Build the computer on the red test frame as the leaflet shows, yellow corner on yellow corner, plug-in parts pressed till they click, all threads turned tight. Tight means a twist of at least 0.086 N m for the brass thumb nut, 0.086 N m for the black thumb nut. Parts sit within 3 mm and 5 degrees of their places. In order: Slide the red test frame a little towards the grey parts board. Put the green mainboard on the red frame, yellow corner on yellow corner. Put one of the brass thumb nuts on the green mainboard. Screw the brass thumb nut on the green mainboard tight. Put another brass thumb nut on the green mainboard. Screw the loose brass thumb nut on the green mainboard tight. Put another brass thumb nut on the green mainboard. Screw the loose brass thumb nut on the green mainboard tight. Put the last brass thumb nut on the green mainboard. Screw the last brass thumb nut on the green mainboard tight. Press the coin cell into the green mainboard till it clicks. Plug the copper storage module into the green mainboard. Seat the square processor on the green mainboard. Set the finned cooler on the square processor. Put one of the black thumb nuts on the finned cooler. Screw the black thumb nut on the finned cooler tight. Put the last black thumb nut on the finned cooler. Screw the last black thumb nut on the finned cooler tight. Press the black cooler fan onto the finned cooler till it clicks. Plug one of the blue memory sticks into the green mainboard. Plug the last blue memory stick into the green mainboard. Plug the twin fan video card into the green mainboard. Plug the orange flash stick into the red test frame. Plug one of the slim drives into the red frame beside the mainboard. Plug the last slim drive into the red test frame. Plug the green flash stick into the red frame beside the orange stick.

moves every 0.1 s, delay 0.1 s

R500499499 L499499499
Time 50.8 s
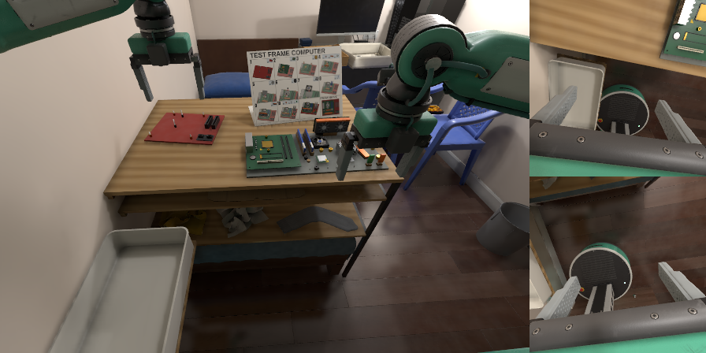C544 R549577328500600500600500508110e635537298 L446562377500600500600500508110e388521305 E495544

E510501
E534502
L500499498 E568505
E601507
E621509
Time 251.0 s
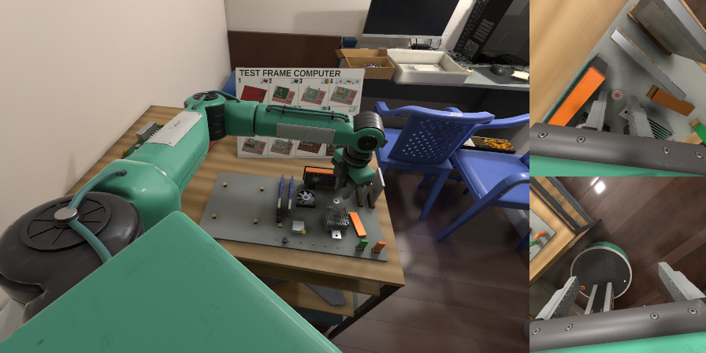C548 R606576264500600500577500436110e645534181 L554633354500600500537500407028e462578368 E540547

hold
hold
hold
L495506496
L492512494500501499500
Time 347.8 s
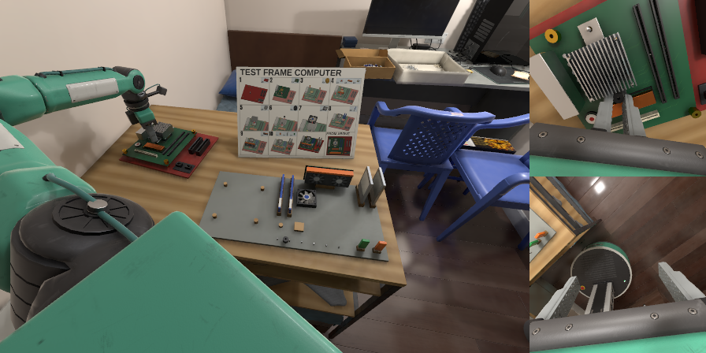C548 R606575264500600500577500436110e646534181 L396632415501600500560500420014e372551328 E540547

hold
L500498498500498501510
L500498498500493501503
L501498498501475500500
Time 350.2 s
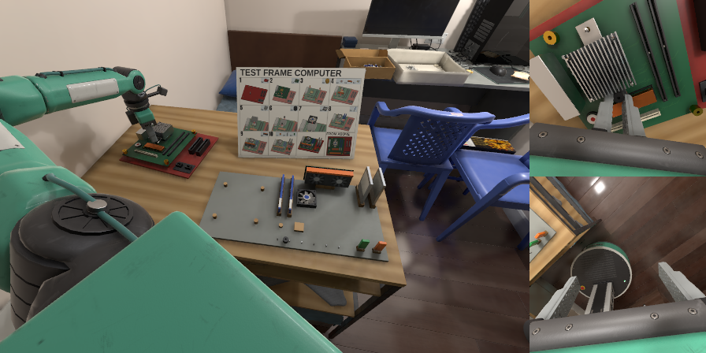C548 R606575264500600500577500436110e646534181 L396632415501600500559500419013e372551328 E540547

hold
L500498498501498500510
L501498498501493500504
L501498498500475500500
L502499498500456500500
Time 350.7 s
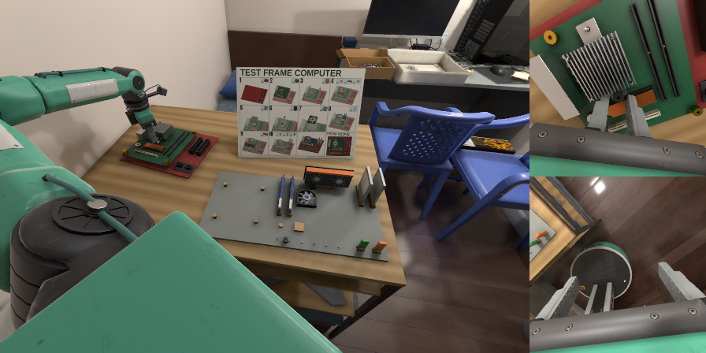C548 R606575264500600500577500436110e646534181 L396632415501600501565500424017e371551328 E540547

L502499498500445500500e500504501
L502499497500443500500
L503498498500444500500
L502499499500448500500
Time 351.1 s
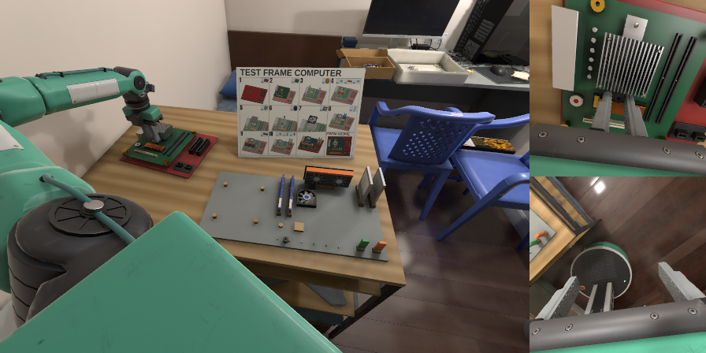C548 R606575264500600500577500436110e646534181 L397632415500600500600500491017e371552328 E540547

L502499499501466500500
hold
L500498499500498500500
hold
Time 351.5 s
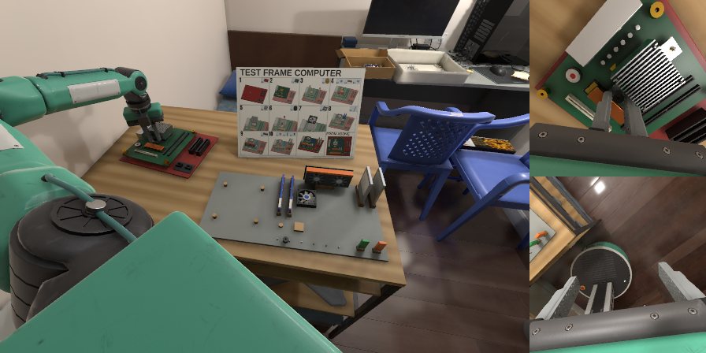C548 R606575264500600500577500436110e646534181 L398632415500600501595500531017e371551328 E540547

hold
L500498499500502500492
L500498498500507500500
L499498498500525500500
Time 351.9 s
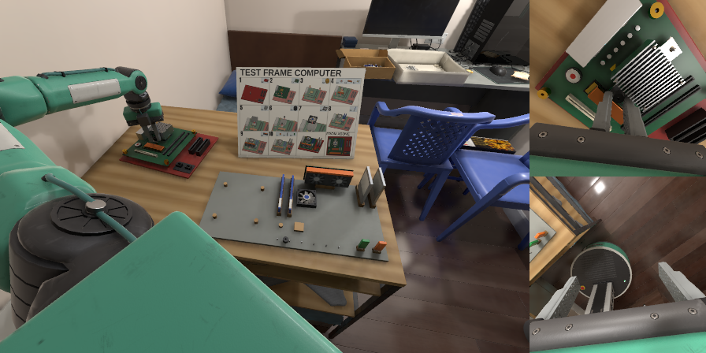C548 R606575264500600500577500436110e646534181 L398632415500600500595500530014e372552328 E540547

L498498498500544500500
L497498499500554500500
L497498499500557500500
L497498500500556500500
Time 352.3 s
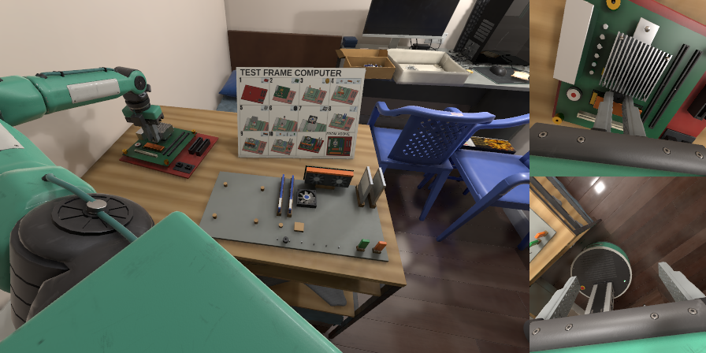C548 R606575264500600500577500436110e646534181 L397632415500600500597500477014e371551328 E540547

L498498500500553500500
L499498499500534500500
hold
hold
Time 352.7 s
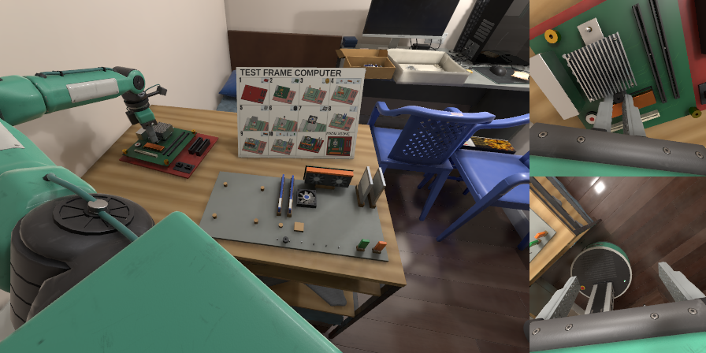C548 R606575264500600500577500436110e646534181 L396632415501600500560500420014e372551328 E540547

hold
L500498498500498500510
L500498498500493500503
L501498498500475500500
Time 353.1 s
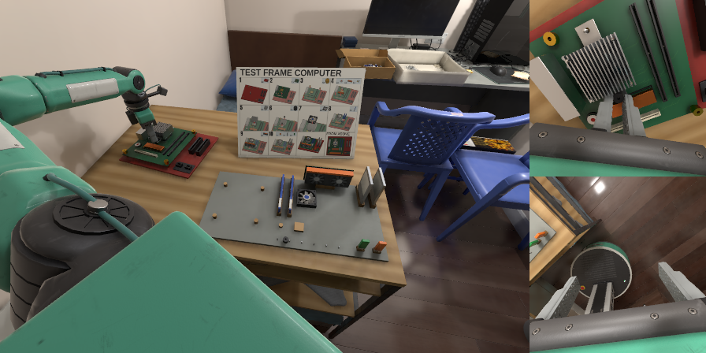C548 R606575264500600500577500436110e646534181 L396632415501600500561500421023e372551328 E540547

L502499498500456500500e500503500
L502499498500446500500
L503499498501444500500
L503498498501444500500
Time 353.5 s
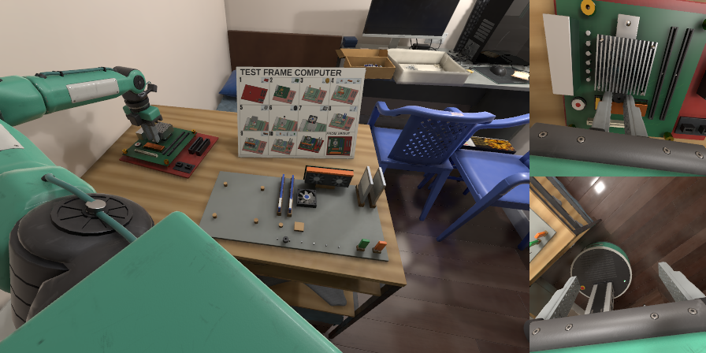C548 R606575264500600500577500436110e646534181 L397631415501600500596499471017e371551328 E540547

L503498498500447500500
L501499499500466500500
L500499499500487500500
hold
